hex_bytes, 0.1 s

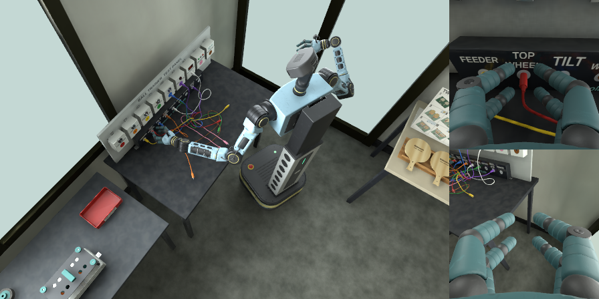R 518 1478 1476, -90 42 10, 11 0 99, 22, tips 19 -19 131, 19 19 131, -19 19 131, -19 -19 131. L -372 1663 957, -81 25 53, 55 0 84, 23, tips 19 19 131, 19 -19 131, -19 -21 130, -19 22 131. Base. Camera 1731, 2 89 45, 100 -3 0

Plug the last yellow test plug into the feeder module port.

800800800800800800CD380080080080080080080080080080080080082281470A7BC7FD811CC98008008008008008008008008008007F1800800800800
